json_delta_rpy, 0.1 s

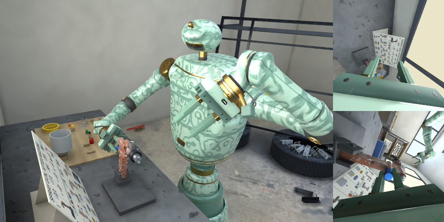R 461 3 170, 1 100 0, -62 1 78, 22. L 439 402 434, 62 -35 -71, 70 -18 70, 52. Base. Camera 805 868 708, -51 -78 -37, -85 53 4

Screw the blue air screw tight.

{"right": {"rotation": {"roll": 0.1, "pitch": -5.7, "yaw": 0.0}, "grip": 0.34}}
